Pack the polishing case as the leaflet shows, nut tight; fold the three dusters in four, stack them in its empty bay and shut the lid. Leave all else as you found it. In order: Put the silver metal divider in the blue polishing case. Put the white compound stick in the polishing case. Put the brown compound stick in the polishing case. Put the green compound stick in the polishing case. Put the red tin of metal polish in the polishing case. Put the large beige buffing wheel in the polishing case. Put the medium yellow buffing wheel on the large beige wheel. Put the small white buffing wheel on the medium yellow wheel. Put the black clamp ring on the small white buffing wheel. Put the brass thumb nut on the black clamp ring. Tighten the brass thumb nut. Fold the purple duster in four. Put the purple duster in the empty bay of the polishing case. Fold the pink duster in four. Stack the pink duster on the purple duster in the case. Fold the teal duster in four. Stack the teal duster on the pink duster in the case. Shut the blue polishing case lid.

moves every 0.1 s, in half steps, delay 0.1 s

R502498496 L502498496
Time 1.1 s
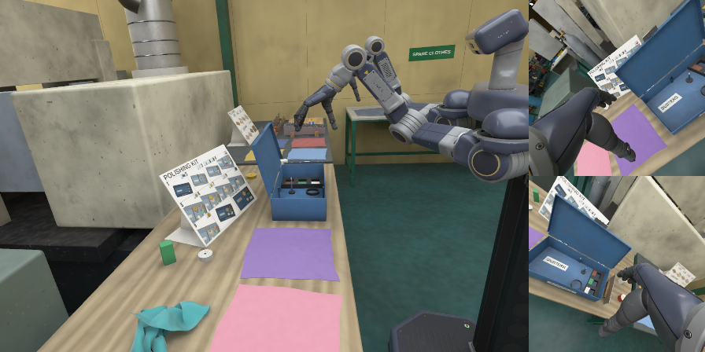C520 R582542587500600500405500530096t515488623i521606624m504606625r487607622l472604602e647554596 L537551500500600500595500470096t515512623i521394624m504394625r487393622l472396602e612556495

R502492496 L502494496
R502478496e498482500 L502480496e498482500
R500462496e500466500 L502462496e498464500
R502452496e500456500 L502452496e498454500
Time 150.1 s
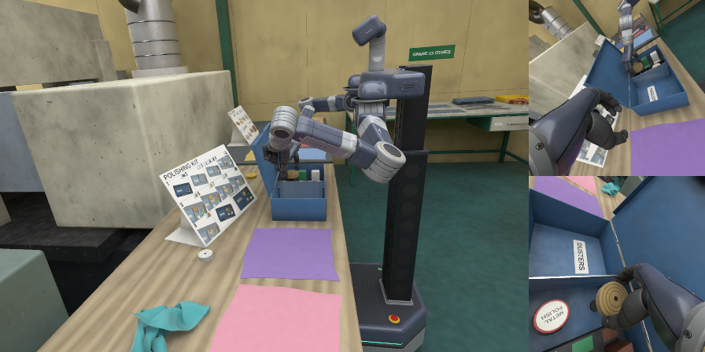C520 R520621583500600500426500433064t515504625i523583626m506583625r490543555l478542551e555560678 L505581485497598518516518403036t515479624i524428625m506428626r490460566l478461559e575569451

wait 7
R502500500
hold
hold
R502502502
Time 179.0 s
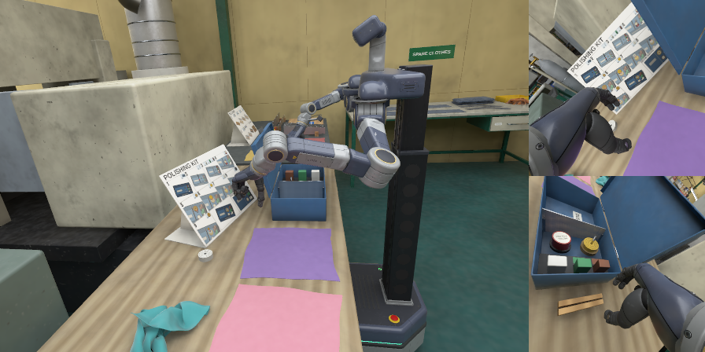C520 R534612640500600499425500434052t515513624i523580625m506580625r490540566l478539560e616545700 L478601473494600506577509437068t515495624i524412625m506412626r490460566l478461559e573573453

R457512543500508500500e476516502 L473520490498478498500
R444514532500508500500e452514503 L473522490498478498500
R432514522500508500500 L471520490498478500500
R429516517502510500500 L472522492498478500500
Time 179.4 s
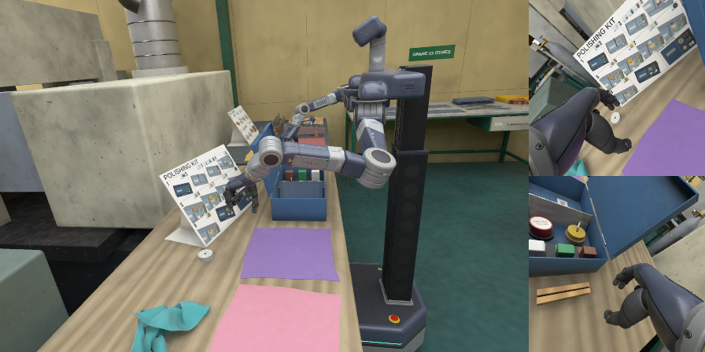C520 R525615650500600499421500438052t515513624i523580625m506580625r490540566l478539560e612548700 L471605471494600504587507451068t515495624i524412625m506412626r490460566l478461559e570573453

R429518515502510500500 L472524494498478498500
R429516515500510502500e434510494 L472522494500478498500
R427516511500512502500 L472522494500478498500e482496505
R427516509500514502500 L472522494498478500500
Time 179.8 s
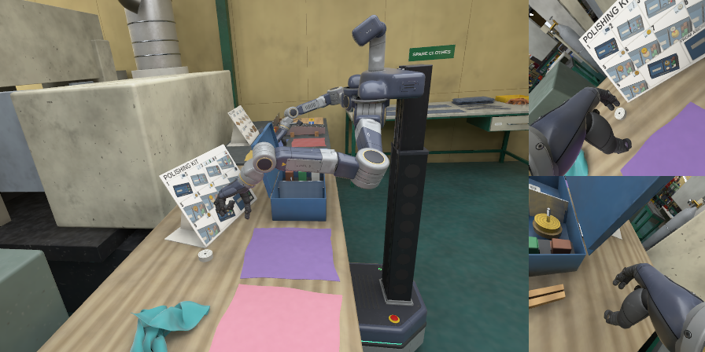C520 R508619653501600499417500444052t515513624i523580625m506580625r490540566l478539560e598551700 L464610469496600503594505466068t515495624i524412625m506412626r490460566l478461559e567574455

R428516505500516502500 L472522494498478500500
R428516501502518500500 L472524494500478498500
R428518497502518500500e427500475 L472522494500478498500
R428518495500520502500e434500474 L472522494498478498500
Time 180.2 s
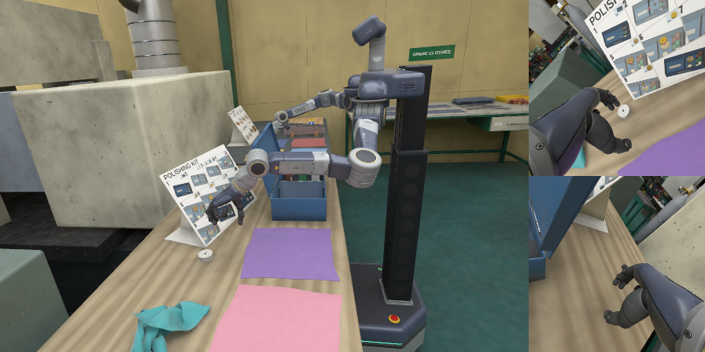C520 R492622655501600500411501454052t515513624i523580625m506580625r490540566l478539560e584553697 L458616468497600502598504482068t515495624i524412625m506412626r490460566l478461559e562574456

R426516495500522502500e436506470 L472522494498478498500
R428516493500522502500e430506463 L472522494500478500500
R429516487502520502500 L470522494500478500500
R431518484502520502500 L472524496498478498500
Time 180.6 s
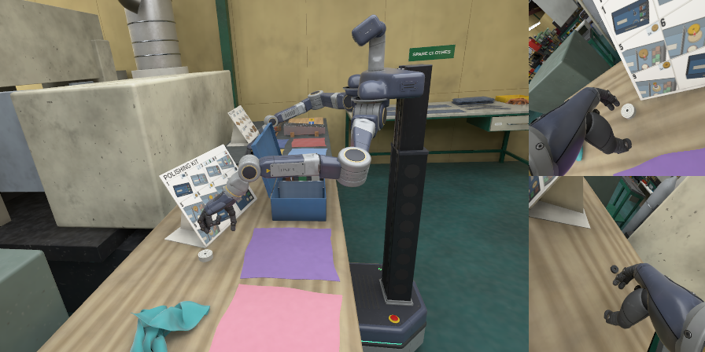C520 R475627653501600499405500468052t515513624i523580625m506580625r490540566l478539560e569553690 L451621466498600501600502499068t515495624i524412625m506412626r490460566l478461559e556573459

R431518478500520502500 L472524496498478498500
R434518474500520502500 L470524496498480500500
R438516472500520500500e436508438 L470526500500482500500
R444516474502516500500 L472528504500486500500
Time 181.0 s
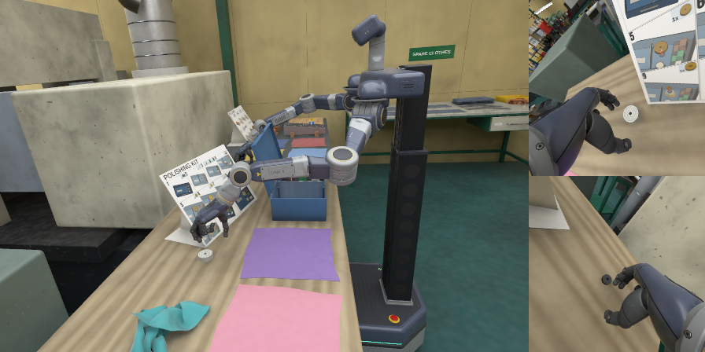C520 R460631649500600499401500483052t515513624i523580625m506580625r490540566l478539560e556556680 L444627465500600500599500515068t515495624i524412625m506412626r490460566l478461559e549573463

R453516479502512502500 L476526504500490500500
R465518486 L480522505498492500500
R473518490500502502500 L486516505498492502500
R480514495 L490512505500494502500e481496517
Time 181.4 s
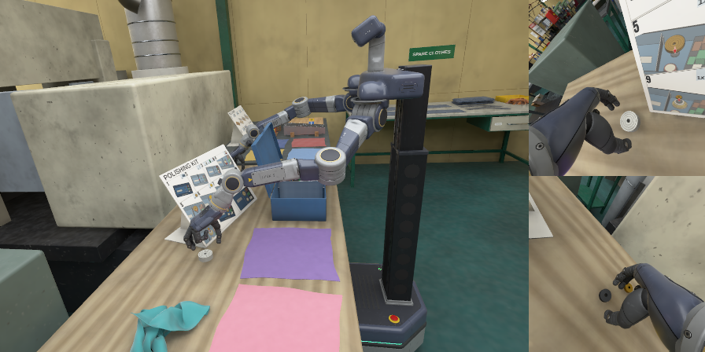C520 R448635644501600500400501492052t515513624i523580625m506580625r490540566l478539560e546559668 L438633465500600500597500524068t515495624i524412625m506412626r490460566l478461559e542575469

R492508497 L496506504
hold
R504500500
hold
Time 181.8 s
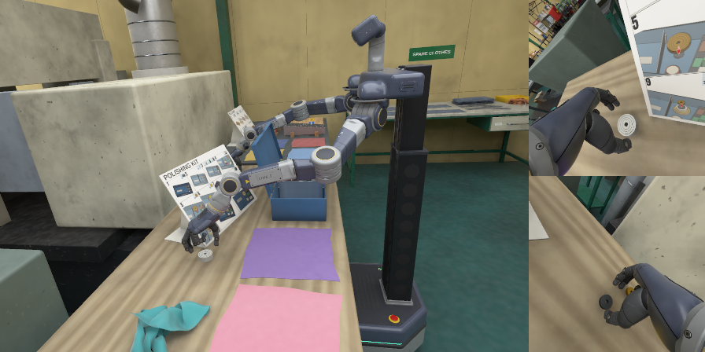C520 R445637643500600500400500492052t515513624i523580625m506580625r490540566l478539560e544562664 L436636466500600501596500526068t515495624i524412625m506412626r490460566l478461559e540574470

hold
L502498502
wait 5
R506498500 L502496502
hold
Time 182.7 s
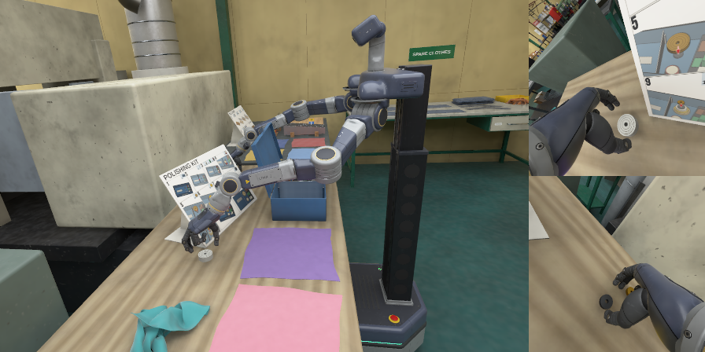C520 R445638643500600500400500492052t515513624i523580625m506580625r490540566l478539560e544562664 L436636466500600500596500526068t515495624i524412625m506412626r490460566l478461559e540574470

L504496502
L504496502
hold
hold
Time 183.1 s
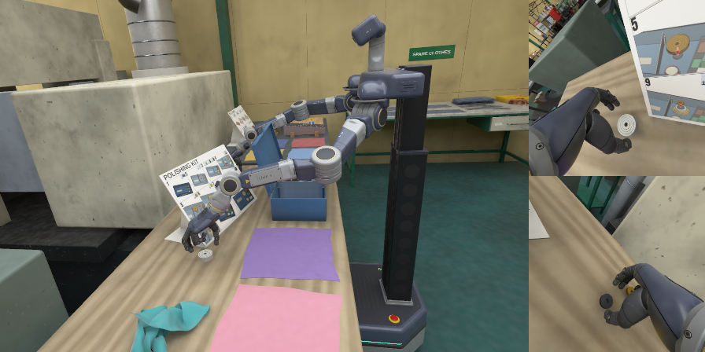C520 R446637643500600500400500492052t515513624i523580625m506580625r490540566l478539560e544562664 L436635466500600500597500526068t515495624i524412625m506412626r490460566l478461559e541574470

R504502500 L502504500
R504508500 L502510500
R504514500 L502518502
R502518500 L502522504498500500500
R502518502 L504524502
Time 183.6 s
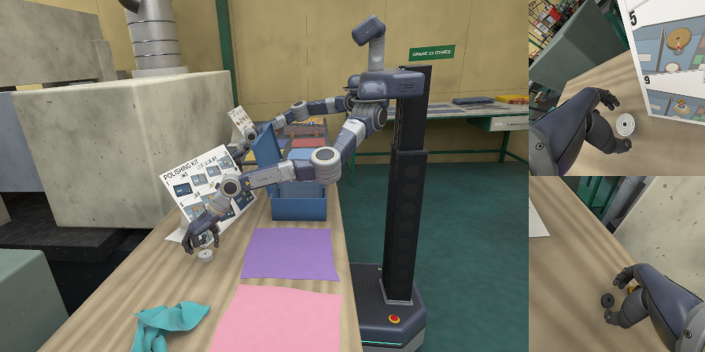C520 R446639643500600500400500492052t515513624i523580625m506580625r490540566l478539560e544563664 L436638466500600500597500526068t515495624i524412625m506412626r490460566l478461559e540575471

R504518500 L504524500
R506516500 L502518500500500500500
R504510500 L502512502
L502506502
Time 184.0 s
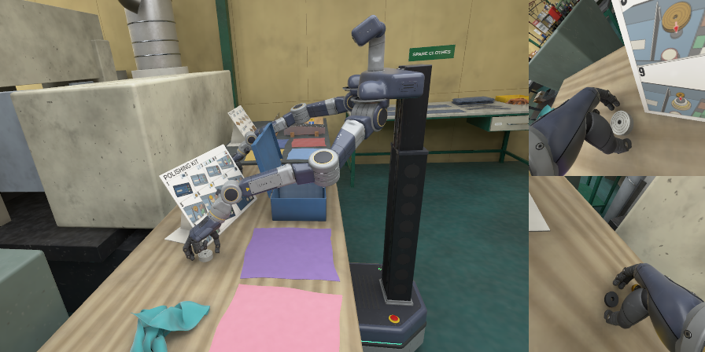C520 R446644643500600500400500492052t515513624i523580625m506580625r490540566l478539560e544566662 L436643466500600500596500526068t515495624i524412625m506412626r490460566l478461559e539577473

R504500500500502500500
hold
hold
hold
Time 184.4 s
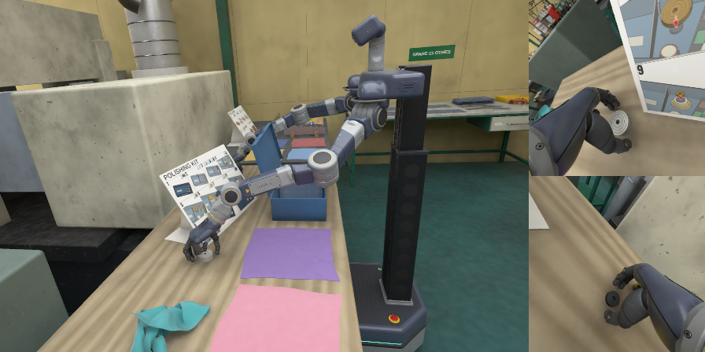C520 R446644643500600500400500493052t515513624i523580625m506580625r490540566l478539560e544566662 L436644466500600500596500526068t515495624i524412625m506412626r490460566l478461559e539578474

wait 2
R504500500500500502500
R504500500500498504500
hold
R504500500
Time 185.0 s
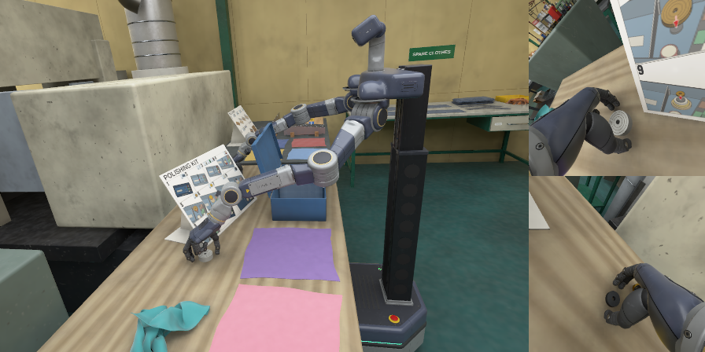C520 R446645643499600500400499492052t515513624i523580625m506580625r490540566l478539560e544567662 L436644466500600500596500526068t515495624i524412625m506412626r490460566l478461559e539578474

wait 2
Rt500504500i500496500m500496500 Lt500495500i500506500m500504500
Rt500505500i500495500m500495500 Lt500494500m500505500
Rm500495500 Lt500494500i500506500m500505500
Rt500505500i500495500m500495500 Lt500495500i500506500m500505500
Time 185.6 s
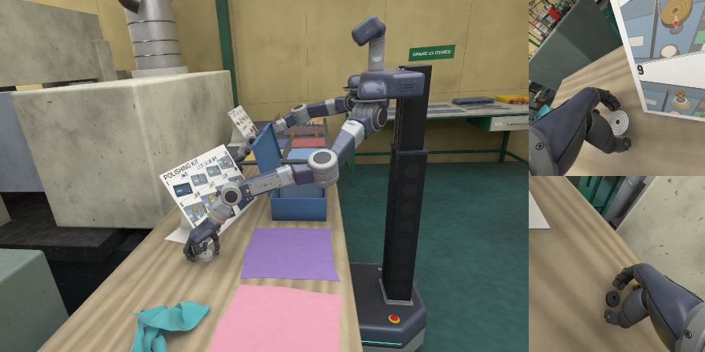C520 R446645643499600500400499492047t515515624i523577625m506577625r490540566l478539560e544567662 L436644466500600500596500526061t515491624i524416625m506415626r490460566l478461559e539578474

Rt500504500i500495500m500495500 Lt500496500i500505500m500505500
Rt500504500i500495500m500495500 Lt500496500i500505500m500505500
Rt500504500i500495500m500495500 Lt500496500i500505500m500505499
Rt500504500i500495500m500495500 Lt500496500i500505500m500505499
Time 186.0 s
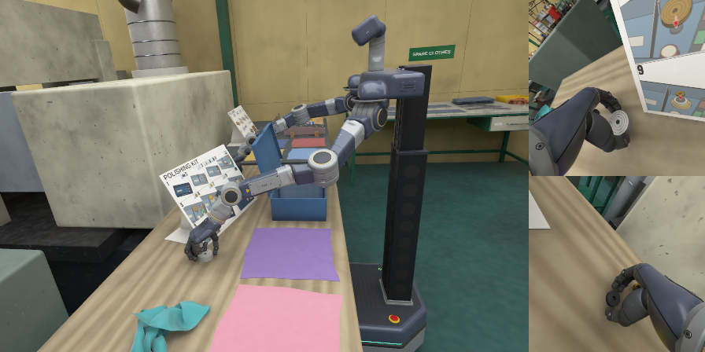C520 R446645643499600500400499492037t515519624i523571625m506571625r490540566l478539560e544567662 L436644466500600500596500526050t515486624i524422625m506421626r490460566l478461559e539578474

Rt500505500i500495500m500495500 Lt500496500i500504500m500505500
Rt500505500i500495500m500495500 Lt500501500i500499500m500504500
Rt500505500i500495500m500495500 Lm500501500
Rt500505500i500495500m500495500 Lt500494500i500502500r500500499
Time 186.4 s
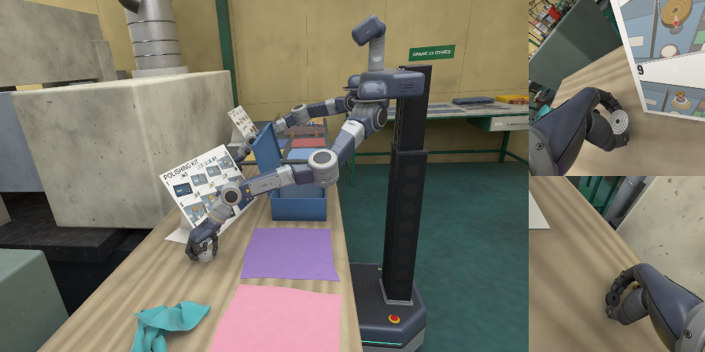C520 R446645643499600500400499492028t515523625i523565625m506565625r490540566l478539560e544567662 L436644466500600500596500526044t515484624i524425625m506426625r490460566l478461559e539578474

Rt500501500i500495500m500500499 Lt501487499i500506500m500503499r500500497l501500498
Rt500507499i500498499m500498499r500500499l501500499 Lt501484497i499508499m500506498
Rt501513497i499496498m500495498r500500497l501500497 Lt501487498m500507498r500500497l501499497
Rt501517496i499495498m499493498 Lt501486497i499509498m500509498r500500497
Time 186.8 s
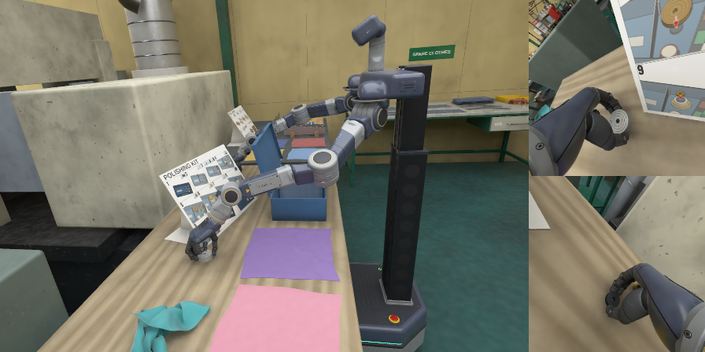C520 R446645643499600500400499492026t515523625i524562626m506564625r490540566l479539560e544567662 L436644466500600500596500526042t515482625i524426625m506425625r490460564l479461558e539578474

Ri499494498r500500497 Ll501500498
Rt501516496i499493498m499492497r500500497l500500497 Lr500500497l500500498
Ri499492498 Li499508499l500500498
Rr500500497
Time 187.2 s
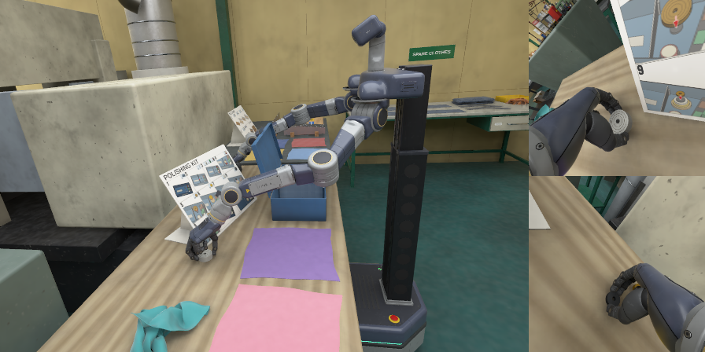C520 R446645643499600500400499492023t515525624i524562625m506564625r490540562l479539557e544567662 L436644466500600500596500526041t515483624i524427625m506427625r490460561l479460555e539578474

Rr500500497l501501498 Lt500485498r500499497l500499498
hold
R504498500r500501497l500501498 L504494502
R504494502 L504492502r500499499l500499498
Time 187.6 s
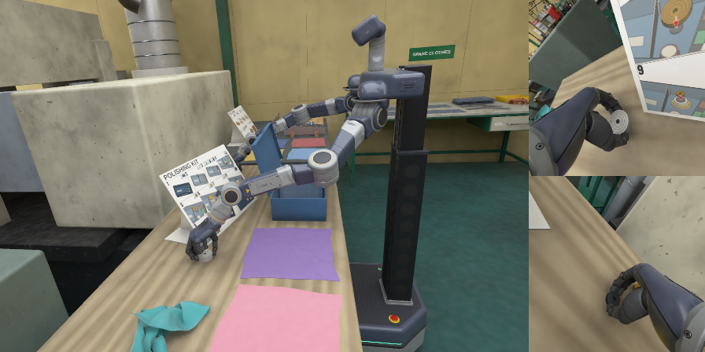C520 R446645643499600500400499492023t515525624i524562625m506563625r491540559l479540553e544567662 L436644466500600500596500526041t515483624i524427625m506427625r490459558l478459552e539578474

R504492502t501513497i499494498l500501498 L502488502
R502488500t501511498i499495499m500494498r499501499 L502486502
R502486500l500501499 L504484500t502484497m500507498r500499499
R504486502t501508498r499502499 L504482500
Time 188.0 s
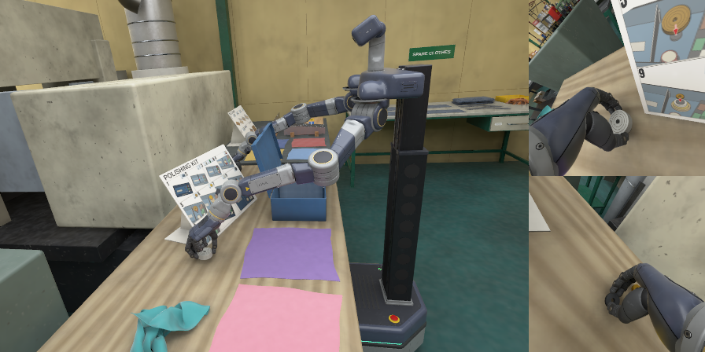C520 R446643643499600500400499492017t515529624i523559625m506561625r490541557l479541551e544566663 L436642466500600500596500526041t515483624i524427625m506427625r490459557l478458551e539577473

R504484502t501509498i499496499m500495499 L502480502
R504484500 L502480502
R502486500 L504482502
R502488500 L504486502
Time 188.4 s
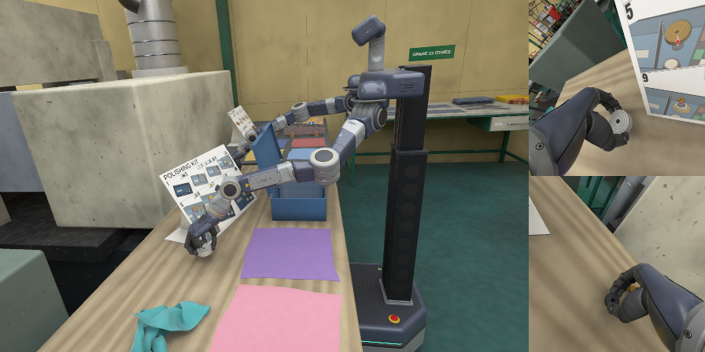C520 R446640643499600500400499492016t515529624i523559625m506560625r490543556l478542551e545564664 L436639466500600500596500526041t515483624i524427625m506427625r490458556l478458551e540576472

R504490500e492490495 L502488502
Re498490498 L502490500
hold
R504498500
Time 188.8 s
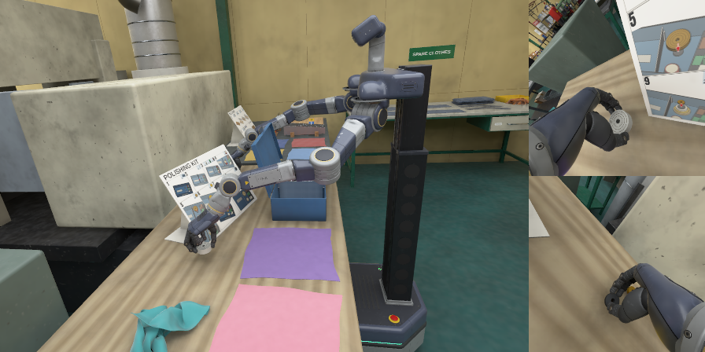C520 R446639643499600500400499492016t515529624i523559625m506560625r490543556l478542551e544562665 L436637466500600500596500526041t515483624i524427625m506427625r490458556l478458551e540575471

hold
Rt500506499i500497499m500496499
Rt500505499i500497499
Rt499498502i501499501m501498501r500498510l501497508
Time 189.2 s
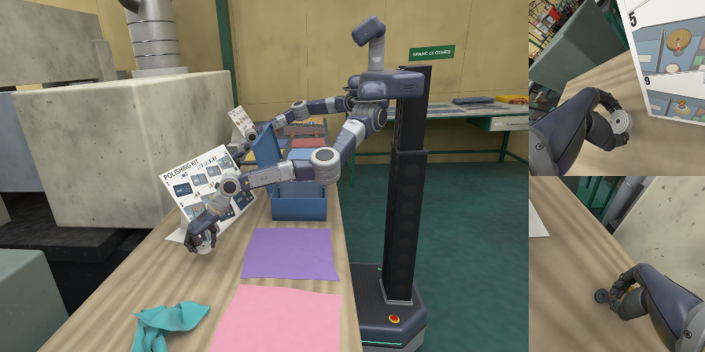C520 R446639643499600500400499492002t516538622i523555624m506555623r490543556l478542551e544562665 L436637466500600500596500526041t515483624i524427625m506427625r490458556l478458551e540575471

Rt499497503m501499502
Rt499498503i501500502m501498502
Rt499503501i500497501m500496501
Rt500506500i500496500
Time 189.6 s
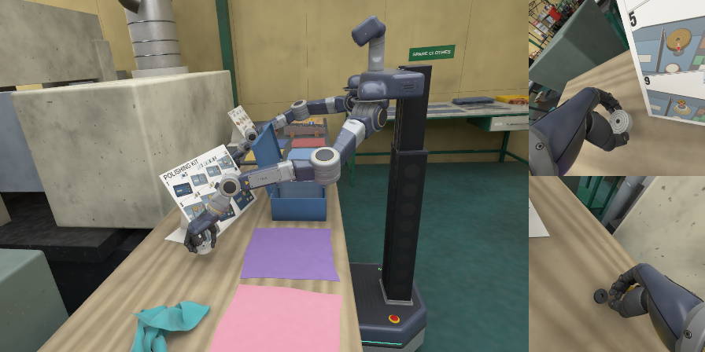C520 R446639643499600500400499492002t515536625i524554626m507553625r490540566l479539559e544562665 L436637466500600500596500526041t515483624i524427625m506427625r490458556l478458551e540575471

Rt500505499i500497499m500498499
Ri500500499m500498499
Rt500493501i501511503m499497497
Rt500476503i499529504m498488480
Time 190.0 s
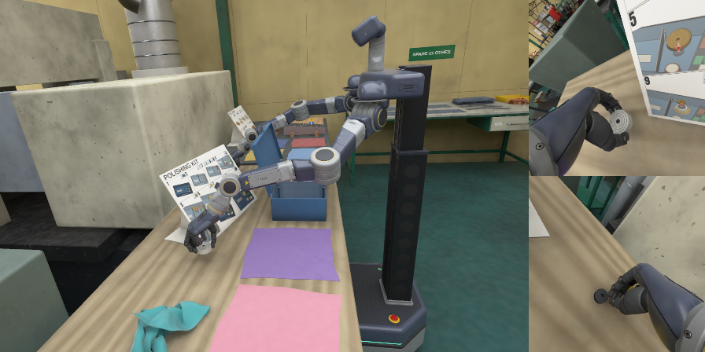C520 R446639643499600500400499492000t515541625i524552625m507551625r490541566l479539559e544562665 L436637466500600500596500526041t515483624i524427625m506427625r490458556l478458551e540575471

Rt499464502i494544500m499488462
Rt501461499i491542495m500496457
Rt501470496m501503472
Rt501480496i496513497
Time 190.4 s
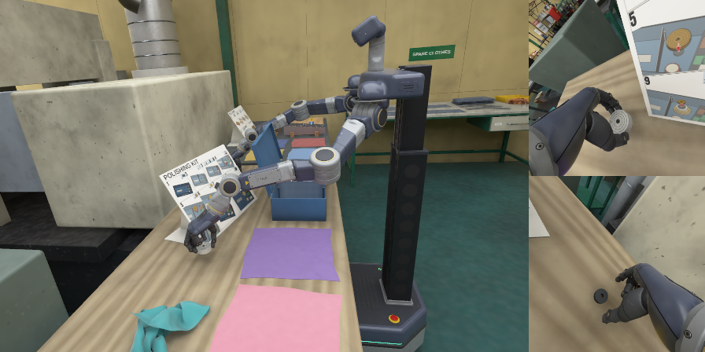C520 R446639643499600500400499492051t515503627i518598626m505539583r490541566l479539559e544562665 L436637466500600500596500526041t515483624i524427625m506427625r490458556l478458551e540575471

Rt500489497m501502496
Rm501502497
hold
hold
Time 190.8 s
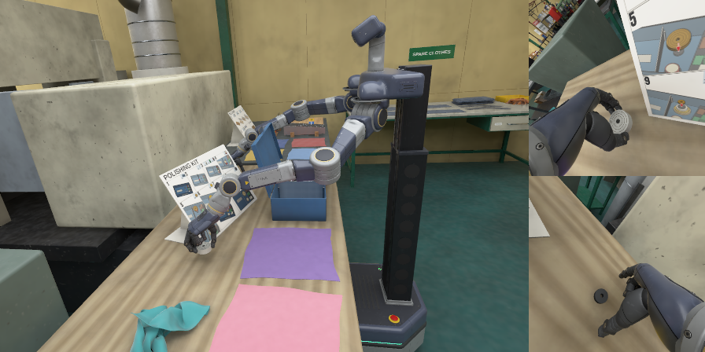C520 R446639643499600500400499492072t516488623i515606623m507543575r490541566l479539559e544562665 L436637466500600500596500526041t515483624i524427625m506427625r490458556l478458551e540575471

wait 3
Rt499511502i499488502 L512488501500504500500
Rt500516501i500482498 L522480501500506500500
Rt500516498i500483496 L530470502500510500500
R504498498t500511494i500487488 L536466502500514500500
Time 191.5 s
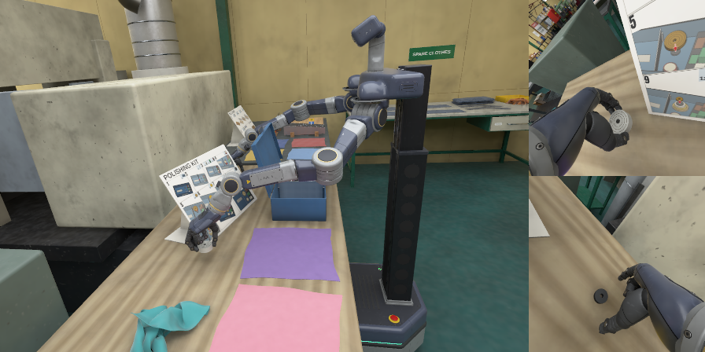C520 R446639643499600500400499492058t515496625i515595625m507544575r490541566l479539559e544562665 L438635466500600500597500524041t515483624i524427625m506427625r490458556l478458551e542575469

Rt500511487i501488485 L542462503500518500500
Rt501510485 L548462505500520500500
R504500498t500506491i501497494 L554464509502526500500
Rt500505494i500499499 L555468512502530500500e544496473
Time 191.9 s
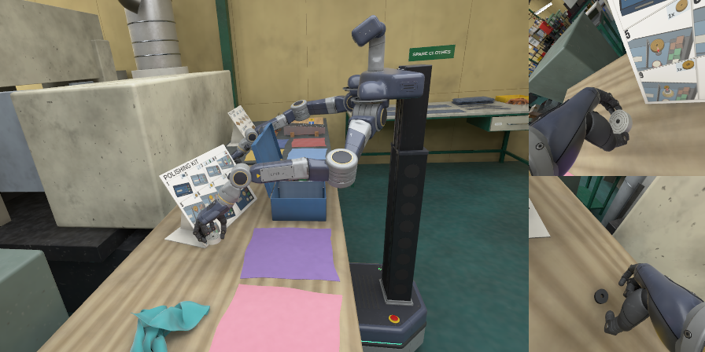C520 R446639642499600500400499492033t516513613i516577609m507544575r490541566l479539559e544562665 L446627466500600499599500512041t515483624i524427625m506427625r490458556l478458551e551575462

Ri500499499m500500499 L555468512500530500500t500485498m500506499r499499500
R502498500t500505498i500496499m500500497r500500498l500501499 L557470512500530498500
R502500498t500499500i500499500m499500500r500499500l500501500 L557470514500532498500
Rt500500499l500500501 L557470516500532498500
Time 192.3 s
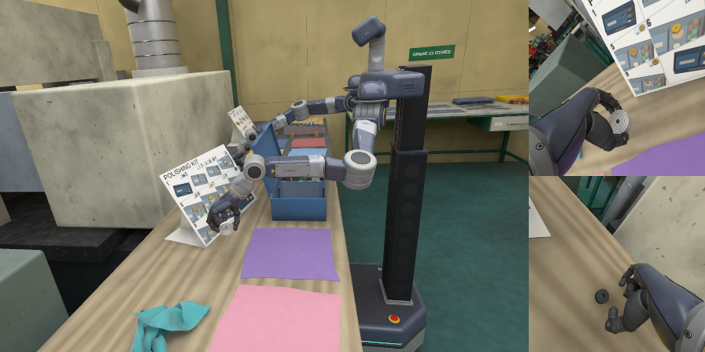C520 R446639642499600500400499492027t516518607i516575607m507544574r490541566l479539559e544562664 L458621468500600500599500489041t515483624i524427625m506427625r490457556l478458551e562575457

Rr500500501 L557472516502532500500
R504498500i500501500 L559474518502532500500
R504498498 L561478522500532498500e533498490
L563482524500530498500e533498492
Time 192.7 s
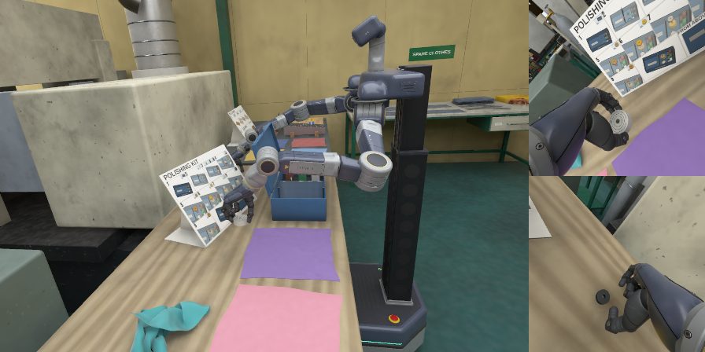C520 R446639642499600500400499492027t516518606i516575608m506544574r490540566l479539560e544562664 L471615472499600500594501466041t515483625i524427625m506427625r489457556l478458551e571576454

R502500498 L564486528500530500500e534502494
L564490530502532500500
R504500498 L566492532502532498500
L566490532500532498500
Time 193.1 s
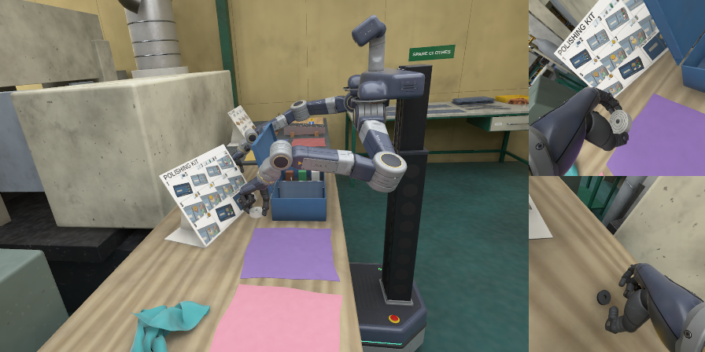C520 R446640641499600500400499492027t516518606i516576608m506544574r490540566l479539560e544562664 L484612477499600500583500444041t515483625i524427625m506427625r489457556l478458551e580577453

R504498500 L566490532500530498500t502485497m500507498
R502498500 L566490532500530498500
R502498498 L564490532500530500500e528500500
L560490536502528500500
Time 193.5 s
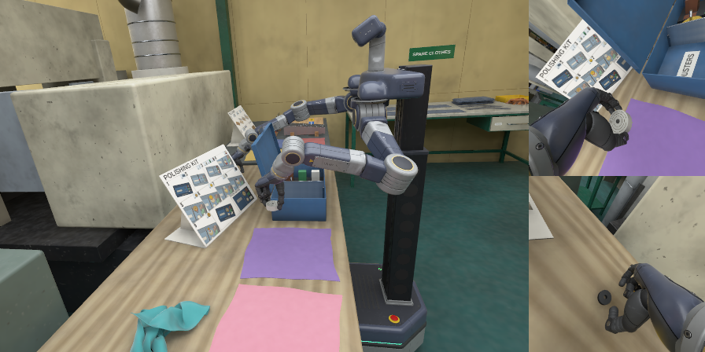C520 R446640641499600500400499492027t516518606i516576608m506544574r490540566l479539560e544562664 L498610484500600499568500427041t515482624i524427625m506427625r489457556l478458551e587579453

R504500498500500498500 L555494546502526498500
L549496555500522498500
R502500498 L540496565500516498500e504506502
L533498572500512500500e498504502
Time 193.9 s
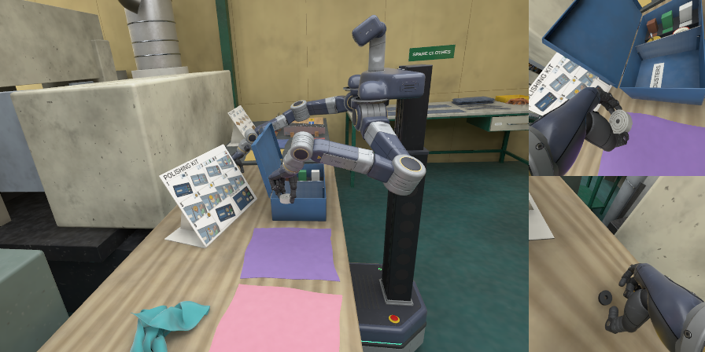C520 R446640640500600500400500492027t516518606i516576608m506544574r490540566l479539560e544562663 L510609494500600500552500415041t515482624i524427625m506427625r489457556l478458551e592581454

R504500498 L531500576500510500500e492504501
L531500576500510500500e486506503
L527500578502510500500e480508503
R502498498 L523500578502508500500
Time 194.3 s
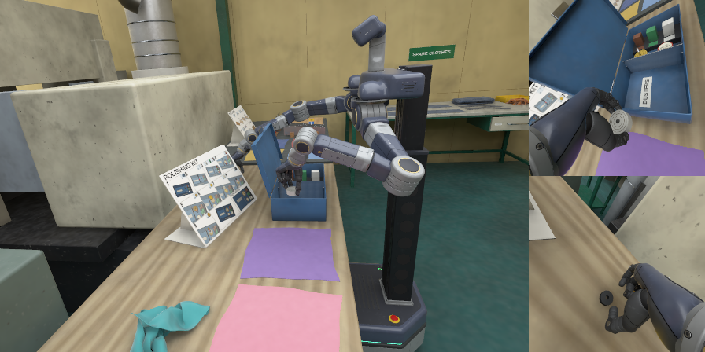C520 R446640640500600500400500492027t516518606i516576608m506544574r490540566l479539560e543562663 L517609510500600499545500411041t515482624i524427625m506427625r489457556l478458551e592582454

L519502579
R502500498 L515502579500502500500
R504500498 L513504581
L513504581e439500508
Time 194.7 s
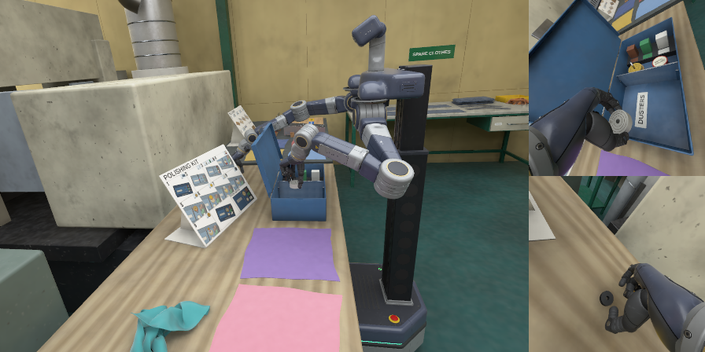C520 R446640639500600500400500492027t516518606i516576608m506544574r490540566l479539560e543562663 L520610527500600500541500409041t515482624i524427625m506427625r489457556l478458551e584584455

R502498498 L511504581
L511504581
L509504581
R504500498 L509504581
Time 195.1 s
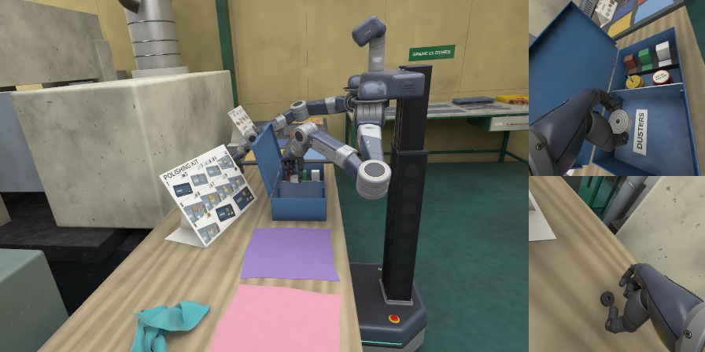C520 R446640639500600500400500492027t516518606i516576608m506544574r490540566l479539560e543562663 L522611545500600500541500409041t515482624i524427625m506427625r489457556l478458551e570584458

L507506581
R504500498 L505508580
R502498498 L501512580e426504553
R502498496 L495514578500498500500e430504560
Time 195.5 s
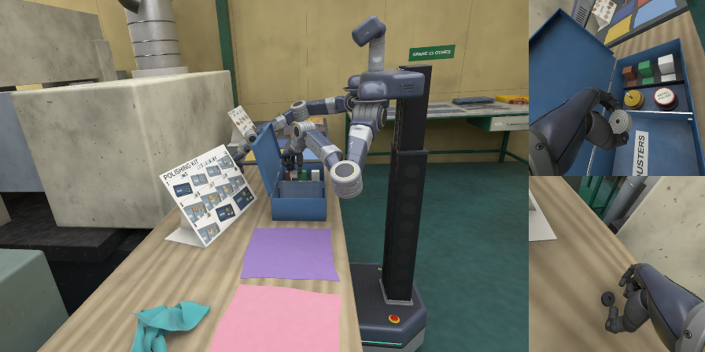C520 R446640639500600500400500492027t516518606i516576608m506544574r490540566l479539560e543562663 L523612562500600500541500409041t515482624i524427625m506427625r489457556l478458551e553586467

L491516572e440506558
R504500498 L492516566
L493514554502498502500
R504498498 L495516542
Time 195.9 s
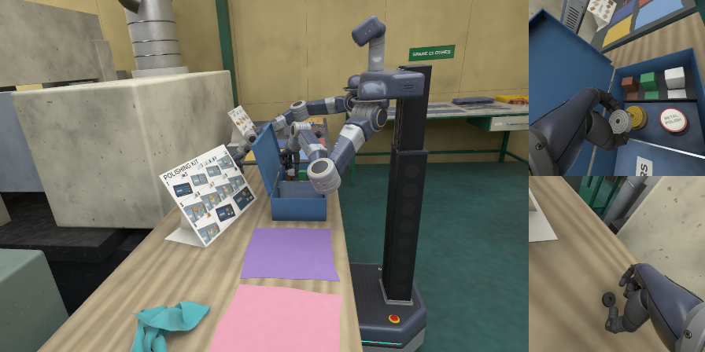C520 R446641638500600500400500492027t516518606i516576608m506544574r490540566l479539560e543562662 L521616578501600499542499409041t515482624i524427625m506427625r489457556l478458551e539587480

L498520524
L501522508
R502498498 L502514500
hold
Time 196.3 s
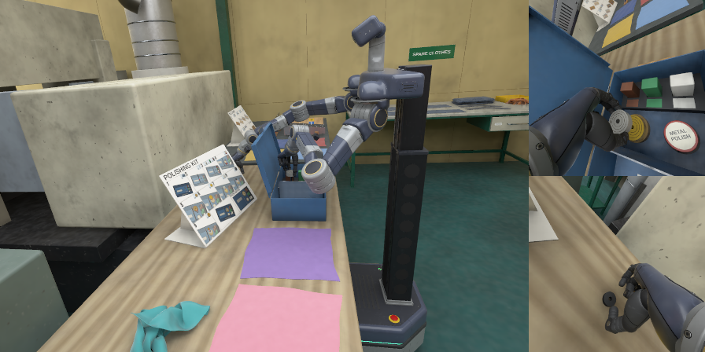C520 R446641638500600500400500492027t516518606i516576608m506544574r490540566l479539560e543562662 L520621585500600500543500410041t515482624i524427625m506427625r489457556l478458551e537590485

hold
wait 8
L500500498
hold
L502500498
